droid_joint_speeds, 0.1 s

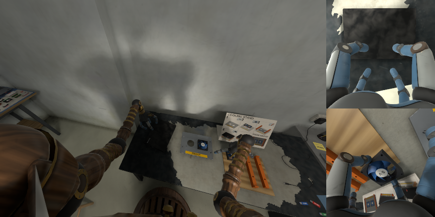R joints 9 10 17 89 -8 -93 -31, 584 -485 88, 4 -12 -99, 100 8 3, 87, tips 0 -48 178, 140 0 161, 0 58 181, -140 0 161. L joints 29 30 -26 62 37 -97 29, 703 285 113, -9 -41 -91, -82 -48 30, 100, tips 0 60 179, 59 0 179, 0 -59 179, -59 0 179. Torso joints 506. Base. Camera 115 18 1050, 66 16 -74, 23 -97 0

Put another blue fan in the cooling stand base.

[-0.30, -0.35, -0.14, 0.44, 0.35, 0.25, 0.51, 0.63, 0.000, 0.000, 0.000, 0.000, 0.000, 0.000, 0.000, 0.000, 0.000, 0.000, 0.000, 0.000, 0.00, 0.00, 0.00, 0.00, 0.00, 0.00, 0.00, 0.49, 0.000, 0.000, 0.000, 0.000, 0.000, 0.000, 0.000, 0.000, 0.000, 0.000, 0.000, 0.000, 0.001, 0.000, 0.000, 0.00]
